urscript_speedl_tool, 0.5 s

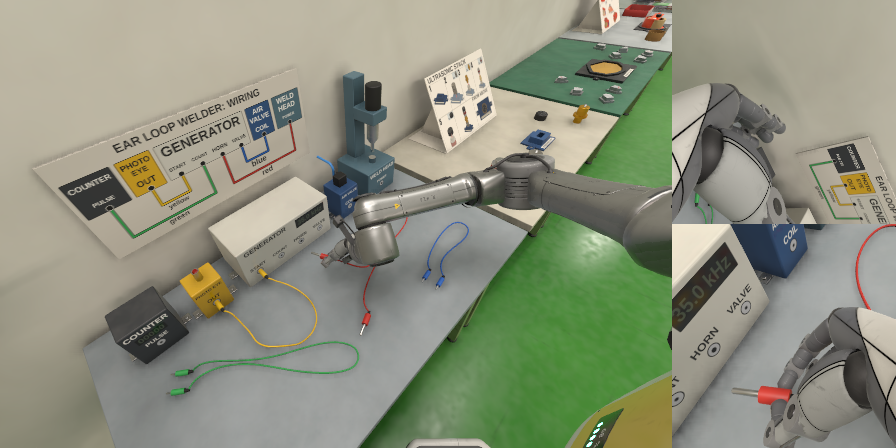R -69 633 494, -74 67 2, 39 40 83, 1, tips 18 39 122, 20 64 124, 7 48 68, -11 46 60. L -373 229 35, 11 14 98, 90 -44 -4, 104, tips 9 10 133, 25 -112 135, 6 -113 135, -11 -113 131. Base. Camera 704, -5 71 70, 100 7 0

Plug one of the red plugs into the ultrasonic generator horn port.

speedl(in_tool([0.035, 0.052, 0.067, -0.33, 0.18, 0.39]), a=5) # right
rq_move(255) # right
set_thumb([0.000, -0.003, 0.001]) # right
set_index([0.000, 0.000, 0.000]) # right
set_middle([0.000, 0.000, 0.000]) # right
set_ring([0.000, 0.000, 0.000]) # right
speedl(in_tool([0.000, 0.000, 0.000, 0.00, 0.00, 0.00]), a=5) # left
rq_move(0) # left
set_thumb([0.000, 0.000, 0.000]) # left
set_index([0.000, 0.000, 0.000]) # left
set_middle([0.000, 0.000, 0.000]) # left
set_ring([0.000, 0.000, 0.000]) # left
set_base([0.000, 0.000, 0.000])
